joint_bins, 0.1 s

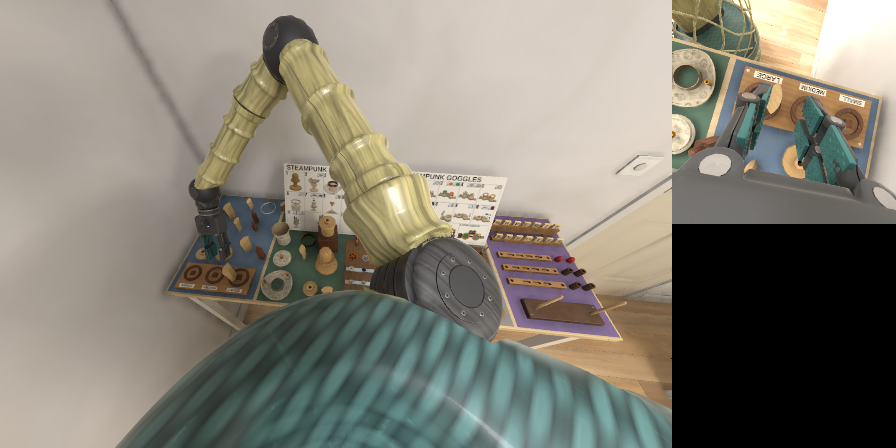R joints 111 27 32 98 -25 -44 -104, 681 -107 148, -31 40 -86, 84 54 -5, 38. Torso joints 807. Base. Camera 97 -59 848, 38 -47 -79, -78 -63 0

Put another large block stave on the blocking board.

130 125 124 121 126 127 131 87 128 128 128 128
